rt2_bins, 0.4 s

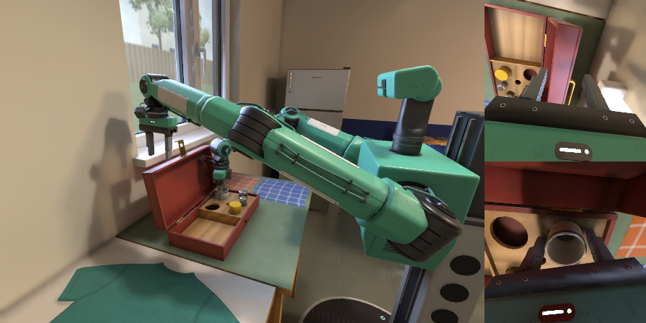R 674 -64 60, 0 0 -100, 24 -97 0, 65. L 784 176 296, 4 0 -100, 100 -1 4, 57. Base. Camera 290 775 516, 31 -90 -31, -94 -33 2

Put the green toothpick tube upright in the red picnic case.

0 128 126 152 128 128 128 104 128 128 128 128 128 128 123 128 128 128
